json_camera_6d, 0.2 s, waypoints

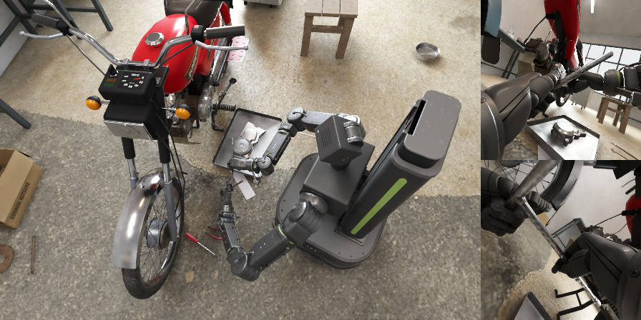R -53 35 1502, -49 11 87, -86 -26 -44, 0, tips 11 48 93, 17 25 96, 5 39 51, -9 36 47, -18 35 43. L -26 115 1478, 59 -66 46, 68 71 16, 0, tips 46 -84 66, 19 -39 47, 4 -38 44, -10 -36 39, -24 -37 41. Base. Camera 1551, -7 -47 -88
{"right": {"position": [-0.053, 0.035, 1.502], "rotation": [-0.177, 0.958, -0.226, -0.856, -0.263, -0.445], "gripper": 0.000, "thumb": [0.011, 0.048, 0.093], "index": [0.017, 0.025, 0.096], "middle": [0.005, 0.039, 0.051], "ring": [-0.009, 0.036, 0.047], "little": [-0.018, 0.035, 0.043]}, "left": {"position": [-0.026, 0.115, 1.478], "rotation": [0.437, -0.224, -0.871, 0.682, 0.714, 0.158], "gripper": 0.000, "thumb": [0.046, -0.084, 0.066], "index": [0.019, -0.039, 0.047], "middle": [0.004, -0.038, 0.044], "ring": [-0.010, -0.036, 0.039], "little": [-0.024, -0.037, 0.041]}, "base": [0.000, 0.000, 0.000]}

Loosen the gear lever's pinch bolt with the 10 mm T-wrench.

{"right": {"position": [-0.054, 0.034, 1.501], "rotation": [-0.170, 0.958, -0.231, -0.854, -0.260, -0.451], "gripper": 0.000, "thumb": [0.021, 0.071, 0.074], "index": [0.020, 0.012, 0.086], "middle": [0.005, 0.038, 0.052], "ring": [-0.009, 0.035, 0.047], "little": [-0.018, 0.034, 0.044]}, "left": {"position": [-0.027, 0.117, 1.479], "rotation": [0.431, -0.232, -0.872, 0.688, 0.709, 0.152], "gripper": 0.000, "thumb": [0.046, -0.083, 0.065], "index": [0.019, -0.041, 0.046], "middle": [0.004, -0.040, 0.044], "ring": [-0.011, -0.038, 0.039], "little": [-0.025, -0.038, 0.041]}, "base": [0.001, 0.007, -0.108]}
